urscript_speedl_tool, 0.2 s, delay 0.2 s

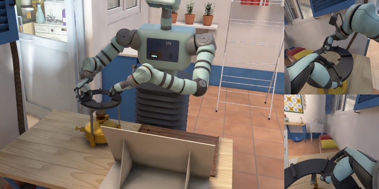R -252 577 1251, 36 79 -50, -81 0 -59, 26, tips 14 12 105, 14 63 105, 5 38 53. L -122 576 1335, -36 79 50, 81 0 59, 24, tips 13 -14 104, 13 -63 105, 5 -38 53. Base. Camera 805, 1 39 92, 100 -3 0

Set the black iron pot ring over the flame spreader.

speedl(in_tool([-0.012, 0.003, 0.009, 0.00, 0.00, 0.00]), a=5) # right
rq_move(222) # right
set_thumb([0.000, 0.000, 0.000]) # right
set_index([0.000, 0.000, 0.000]) # right
set_middle([0.000, 0.000, 0.000]) # right
speedl(in_tool([-0.004, 0.001, 0.012, 0.00, 0.00, 0.00]), a=5) # left
rq_move(224) # left
set_thumb([0.000, 0.000, 0.000]) # left
set_index([0.000, 0.000, 0.000]) # left
set_middle([0.000, 0.000, 0.000]) # left
set_base([0.000, 0.000, 0.00])
